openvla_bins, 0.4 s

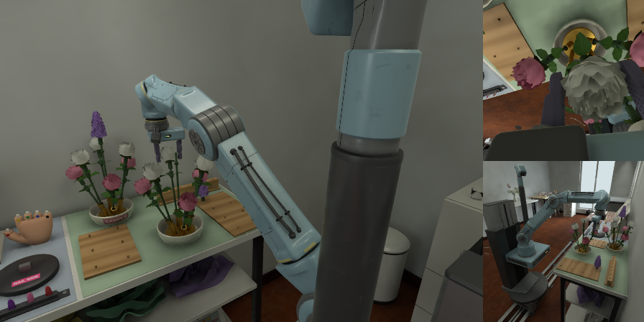R -248 -10 896, 1 95 32, 90 -15 41, 54. Base. Camera 534, 0 -94 -35

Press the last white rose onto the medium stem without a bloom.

128 128 128 128 128 128 244 128 128 128
